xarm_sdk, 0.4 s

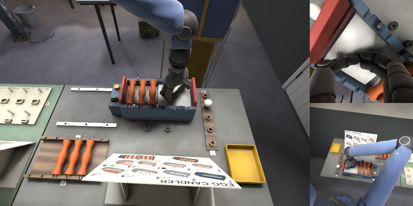R 531 24 911, 0 0 -100, 81 -58 0, 1, tips 0 -16 158, 15 7 159, -15 7 160. Base. Camera 1013 112 1570, -52 -20 -83, -34 94 -2
arm.set_servo_cartesian([530.5, 24.0, 911.2, 180.0, 0.2, 54.5])
arm.set_gripper_position(5)
arm.move_thumb(0.0, -16.1, 157.7)
arm.move_index(15.2, 7.0, 159.1)
arm.move_middle(-15.2, 7.4, 159.5)
base.move(0.0, 0.0, 0.0)

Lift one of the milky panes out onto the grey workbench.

arm.set_servo_cartesian([532.0, 19.7, 973.2, 180.1, 0.3, 54.5])
arm.set_gripper_position(0)
arm.move_thumb(0.0, -10.8, 154.9)
arm.move_index(15.2, 2.6, 157.0)
arm.move_middle(-15.2, 3.2, 157.5)
